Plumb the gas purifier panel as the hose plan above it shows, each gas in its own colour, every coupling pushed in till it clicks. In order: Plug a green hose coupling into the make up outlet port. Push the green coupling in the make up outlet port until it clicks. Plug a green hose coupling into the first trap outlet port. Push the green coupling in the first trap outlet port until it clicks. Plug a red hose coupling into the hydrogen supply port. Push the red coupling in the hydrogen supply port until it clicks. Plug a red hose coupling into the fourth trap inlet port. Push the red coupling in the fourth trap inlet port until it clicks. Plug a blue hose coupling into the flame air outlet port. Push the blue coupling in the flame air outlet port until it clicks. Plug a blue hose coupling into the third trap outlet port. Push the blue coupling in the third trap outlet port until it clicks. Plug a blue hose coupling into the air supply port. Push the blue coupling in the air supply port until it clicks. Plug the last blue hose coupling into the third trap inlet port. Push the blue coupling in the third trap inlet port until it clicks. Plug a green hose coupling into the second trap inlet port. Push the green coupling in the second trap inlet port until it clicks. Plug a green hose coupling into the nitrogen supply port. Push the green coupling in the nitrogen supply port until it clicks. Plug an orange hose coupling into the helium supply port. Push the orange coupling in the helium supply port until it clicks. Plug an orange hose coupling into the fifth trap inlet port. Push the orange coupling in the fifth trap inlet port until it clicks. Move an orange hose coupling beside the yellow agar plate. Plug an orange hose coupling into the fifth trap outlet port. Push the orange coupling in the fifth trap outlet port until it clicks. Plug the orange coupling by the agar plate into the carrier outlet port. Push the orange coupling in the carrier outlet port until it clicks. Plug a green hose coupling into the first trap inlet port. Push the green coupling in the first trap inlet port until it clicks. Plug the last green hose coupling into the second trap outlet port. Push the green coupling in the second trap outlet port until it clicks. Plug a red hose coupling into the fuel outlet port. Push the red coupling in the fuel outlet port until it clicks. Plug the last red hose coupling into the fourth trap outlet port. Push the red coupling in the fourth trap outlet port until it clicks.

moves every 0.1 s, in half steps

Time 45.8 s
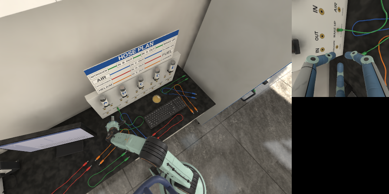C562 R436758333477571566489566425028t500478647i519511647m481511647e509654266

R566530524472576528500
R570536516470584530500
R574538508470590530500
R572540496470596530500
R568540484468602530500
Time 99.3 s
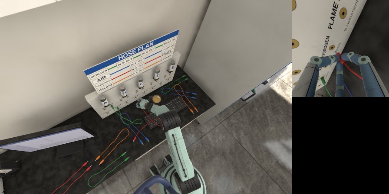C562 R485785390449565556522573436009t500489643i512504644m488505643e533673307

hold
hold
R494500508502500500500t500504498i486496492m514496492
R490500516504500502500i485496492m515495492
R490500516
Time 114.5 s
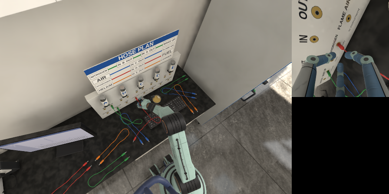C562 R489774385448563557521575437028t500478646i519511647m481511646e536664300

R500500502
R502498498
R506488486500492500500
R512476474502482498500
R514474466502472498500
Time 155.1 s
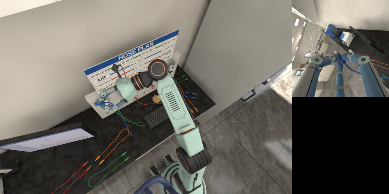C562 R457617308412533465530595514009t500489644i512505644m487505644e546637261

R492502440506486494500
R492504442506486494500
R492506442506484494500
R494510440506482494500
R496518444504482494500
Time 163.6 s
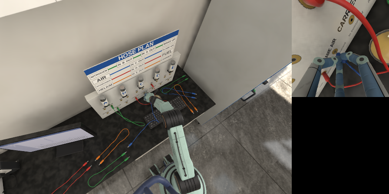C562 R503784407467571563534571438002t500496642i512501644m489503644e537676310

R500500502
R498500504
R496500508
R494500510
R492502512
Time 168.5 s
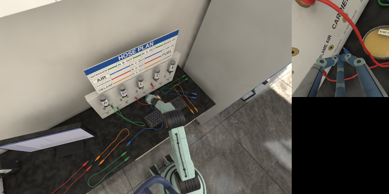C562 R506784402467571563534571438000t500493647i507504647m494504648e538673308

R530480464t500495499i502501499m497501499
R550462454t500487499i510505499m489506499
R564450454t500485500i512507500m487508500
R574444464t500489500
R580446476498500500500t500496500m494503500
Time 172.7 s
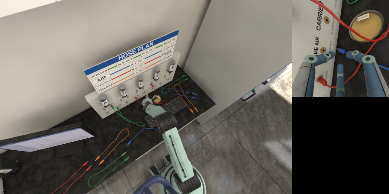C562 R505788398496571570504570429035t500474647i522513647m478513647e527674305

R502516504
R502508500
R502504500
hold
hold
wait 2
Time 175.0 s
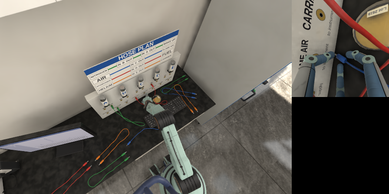C562 R504798406493571570507570429035t500474647i522512647m478512646e527685312

R500500500
R500498502m500502501
Ri501502500
hold
Rm499501500
hold
Rt500505500i496498500m504498500
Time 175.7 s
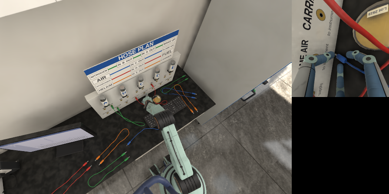C562 R504798406493571570507570429035t500474647i522513646m478512646e528685312

R500504500
R500506500502500500500t500505500
R500506502t500505500i496498500m504498500
Rt500505500i496498500m504498500
R500504500t500505500m504499501
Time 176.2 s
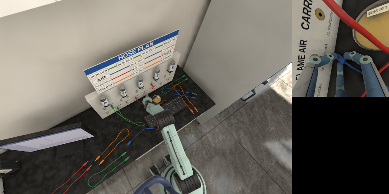C562 R504799406493570571507571430020t500483647i516509646m484508646e527686312

R500504500t500505500i496499501m504499501
R500506500t500505500i496499501m504499500
R500510500t500505500m505498500
Rt500502499i498500499m504500499
Rt500507496i492498496m510497495
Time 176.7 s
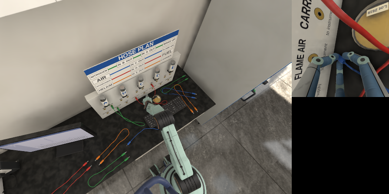C562 R504799406493570571507571430013t500486647i514506647m487505647e527686312

Rt500512493i486495492m515494491
Rt500514493i484494491m517493490
R500500500
R500490500t500512494
R504478496
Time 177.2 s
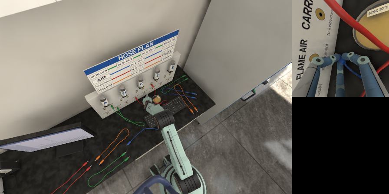C562 R504798406493570571507571430010t500489646i513505645m488506646e527686312

R506466492
R506460492
R502462496
R500474500
R500488502
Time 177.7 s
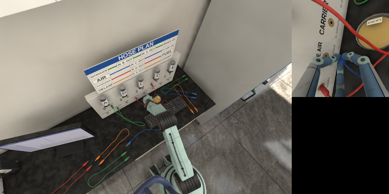C562 R505789405493570571507571430010t500489646i513505645m488506646e529679309

R500496500
Ri484495492m516490491
R500500500
hold
Ri485495492m518490489
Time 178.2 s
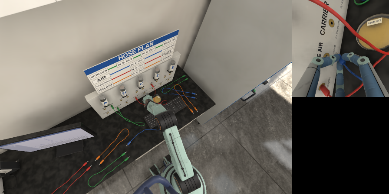C562 R505789405493570571507571430009t500489645i512506645m487506647e529678309

hold
R498500498
R486500492500506500500
R472500484500516500500
R462500470500524500500
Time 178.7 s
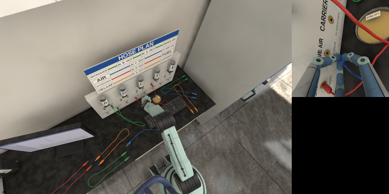C562 R502789404497570571503571430009t500489645i512506645m487506647e526678307

R458502456500528500500
R456504450500530500500
R456506448500532500500i486492492m518491490
R454508448500532500500
R452510448500532498500
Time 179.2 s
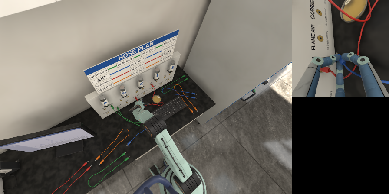C562 R491790390516571569482571432009t500489645i512506645m487506647e514680301

R452514450500532498500
R454518452500532500500
R462518460500526500500
R474516470500518500500
R486516486500510500500
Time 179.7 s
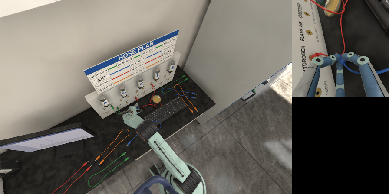C562 R480795378534571562466571438009t500489645i512506645m487506647e502687297

R496520496
R500518502
R502514502t500509496i488494494m514493492
R500506500t500503499i495498498m506497498
Rt500499500i501500500m499500500
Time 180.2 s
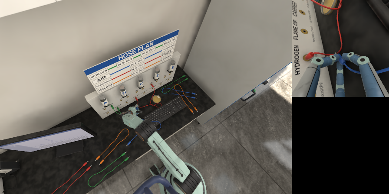C562 R480798378534571562465571439011t500489646i513506646m486506647e501691298

Rt500497500i502501500m497501500
Rt500495499i504502499m496502499
Rt500486500i511507500m491506499
Rt500487501i510507501
Rt500491501i507505501m495505500
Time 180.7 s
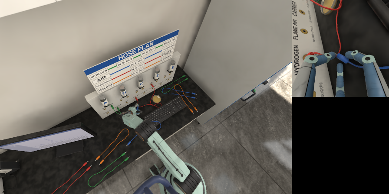C562 R480798378534571562465571439034t500475646i523512646m478512647e501691298

Ri501502501
hold
hold
R500498500
R500494500
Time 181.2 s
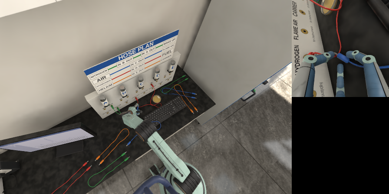C562 R480798378534571562465571439036t500474646i523513647m478513647e501690298

R500482500
R502470498t500504500i497498500m503498500
R504476488502490498500t500503499i495497498m504498498
R508488476506476498500t500503500i497498500m503498500
R510496468506472498500t500503499i495497498m505497498
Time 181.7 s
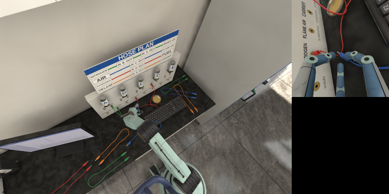C562 R481793375528568567473573437028t500477646i519511646m481511646e503683295

R508496466506472498500t500501501i500500501m500500501
R508496466506472498500t500503499i495497498m504498498
R508496470506474498500t500500501i502501501m498501501
R506498480504482498500
R502500490500492500500
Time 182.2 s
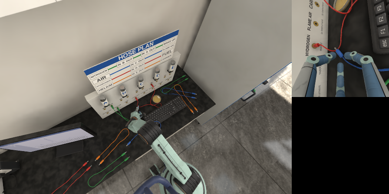C562 R483791367514565575488576437027t500479647i518510646m481511646e506676292

Rt500499500
hold
hold
R498506518498504500500
R494512534496506500500
R494514540494508500500
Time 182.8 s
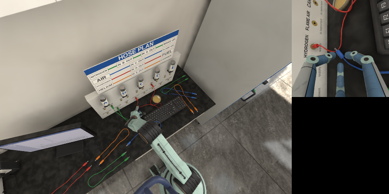C562 R482793371515566573487575435028t500478646i519511646m481511646e506678293

R494512538496508502500
R496516522498506502500
R498520506498502500500
R500518500
R500514500t500504500i497499500m503498500
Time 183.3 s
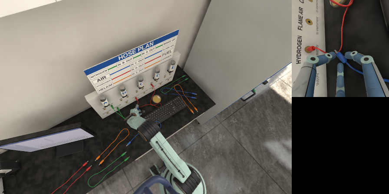C562 R481797376518568571484573434028t500478646i519511646m481511646e505683297

R500510500t500503499i496498499m504498499
R500506500t500504500i496498500m503498500
R500506500t500504500i496499500m504499500
R500506500i497499501m503499501
R500506502t500504501i496499501m503500501
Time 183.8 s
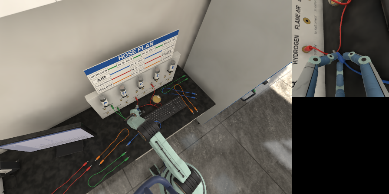C562 R481799376518568571483573434016t500483646i514507646m485507646e504685297

R500508502t500504501i500502501m500502501
R502508502t500501499i498501499m502501499
R502510502t500505496i492499496m507499497
Rt500508495i487496494m512496495
R500506502t500509495i486497494m514497494
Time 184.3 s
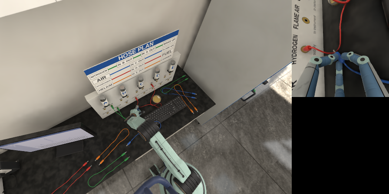C562 R481800376517568571483573434011t500487645i513504645m486503645e504685297

R500498502
R500488500
R500476500t500504498i486497493m514497493
R500466500t500502500
R500462500
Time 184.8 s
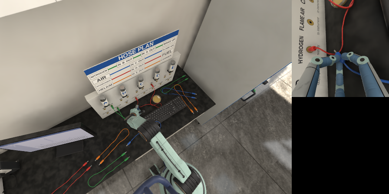C562 R481795376517568571483573434008t500491643i512504645m487504645e505682296

R500462500i485497493m515497493
R500476500
R500488500i485497492m515498493
hold
Rt500501499i484497492
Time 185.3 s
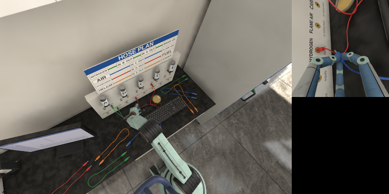C562 R481789376518568571484573434008t500491644i512505645m487505645e507678294

Ri485498492
hold
R502496500t500502499i482497491m517497491
R508478496502494496500i481497490m518496490
R516460490502488494500m519496490
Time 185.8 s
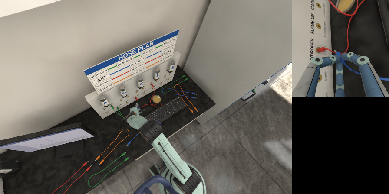C562 R482787376517568572486574434008t500491643i512505645m487505645e508676293

R534452482500480490500m519497490
R550454478500474486500m518497491
R562462480502470484500
R566470484504470484500t500501500
R566480496504470484500
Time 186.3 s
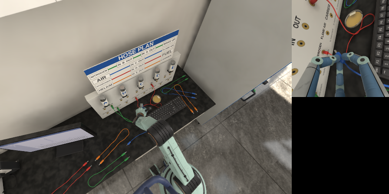C562 R494777371508565576508575434008t500491643i512505645m487505645e519661288

R562488508504470484500m519497490
R554496524504470484500
R546500538504470486500i481497490m519498490
R532506554506470486500t500500501
R520512568506468486500i481498490
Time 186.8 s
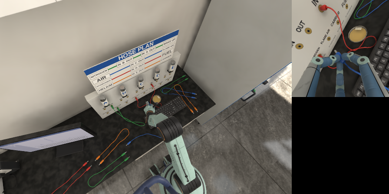C562 R509775379494561579540574446008t500491644i512505645m488505645e530660293

R506522578506468486500
R496526582508470486500
R486530574508476490500t500499500
R482530560506484494500
R484524542504490496500
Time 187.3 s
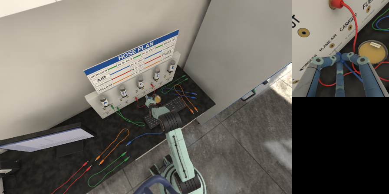C562 R507782399482558579559571462008t500490644i512505645m487506645e532672306

R488516524
R492510512t500508496i484492491m516493491
R494506506
hold
hold
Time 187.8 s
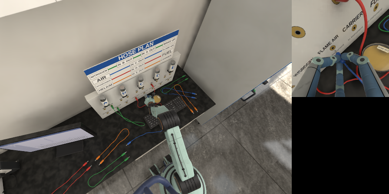C562 R505785403481558579561571464007t500492643i512504645m487505645e532676308

hold
hold
Rm515495492
hold
hold
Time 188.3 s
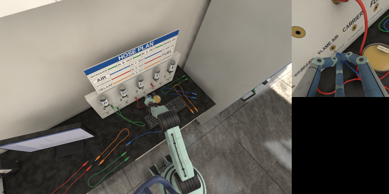C562 R505785403481558579561571464003t500495642i511501644m489503645e532676308

R496498502496510498500t500505497i482495490m517493490
R492496504494520496500t500506497m518493490
R490496504496514496500i481495489m518493489
R492498506
R496500508498502500500
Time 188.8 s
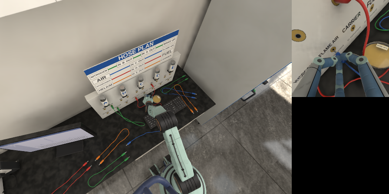C562 R504784404489560579558568456002t500495642i511501644m489503645e529676307

R494500510
R494500508
R496502506
R496500504
R498498504
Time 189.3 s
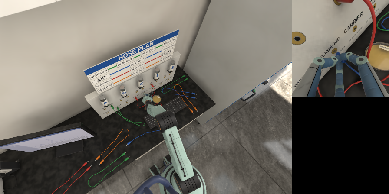C562 R502784406489561579558568455002t500495642i511501644m489503645e528677307

hold
R500500502
hold
hold
R498500502
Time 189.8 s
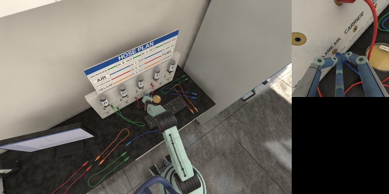C562 R502784406489561579558568455002t500495642i511501644m489503645e528677308

R498500504
R496500508
R494500510
R492500512
R492502512m518492489
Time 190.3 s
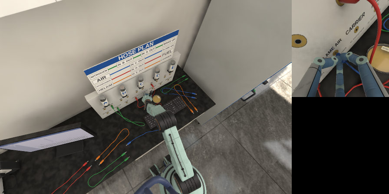C562 R501784408489561579558568455002t500496642i511501645m489504645e528678308

R494502510i481494489
R496502506
hold
hold
R498500502t500502498i484494491m516493491
R500500498t500495501i492499496m507498496
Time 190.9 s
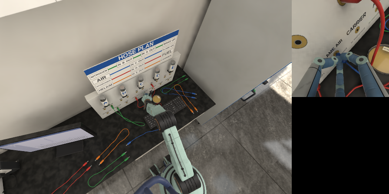C562 R501784408490561579558568455002t500496642i511501645m489504645e528678308

R502502496t500487504i503505500m497504500
R504502492t500485505i507508502m493506502
R514502482500498500500i508509502m492507502
R520502472500496500500i506509502m494506502
R514500480i502504501m498502501
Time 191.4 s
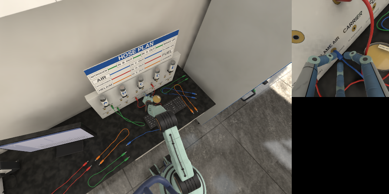C562 R504785404488561579559568456024t500480647i518510646m482510647e529676307

Ri499501500
Ri499499500m501499500
Rt500506500i496497500m505497500
Ri496497500
Rt500506500i496497500m505497500
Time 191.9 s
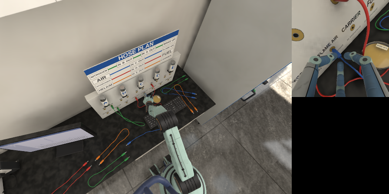C562 R504785403488561579559568456019t500484647i516509647m485509647e529676307

Rt500506500i496497500m505497500
Rt500506500i496497500m505497500
Rt500506500i495498500m505497500
Rt500506500i495498500m506497500
Rt500505500i495497500m506497500
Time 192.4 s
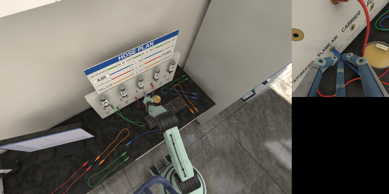C562 R504785403488561579559568456003t500492647i510506647m491505648e529676307

Rt500506499i495497500m506496499
Rt500501499i495497499m507495498
Ri494496499m507495498
R494498508i493496499
R488494514t500502499
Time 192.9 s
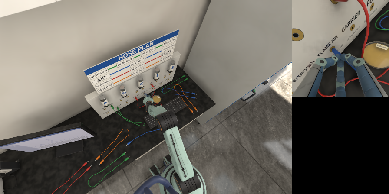C562 R504785403488561578559568456000t500492648i508504649m494504649e529676307

R486494518t500506497i494496496m508495495
R484494520t500509496i489493493m512491493
R482494524t500508496m512489492
R482494528
R482494528
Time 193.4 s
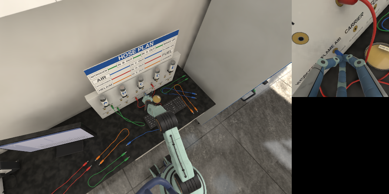C562 R502783405489562578559567455001t500498645i508510650m495511650e529676307

Ri488487492
hold
R486500524
hold
hold
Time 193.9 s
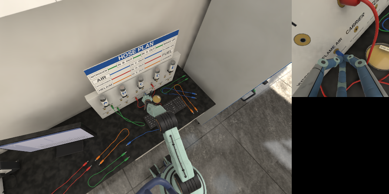C562 R502783405489562577559567454002t500499644i508512650m494511650e528676307

hold
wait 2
R484498526
R480496526
R480494526
R482494524
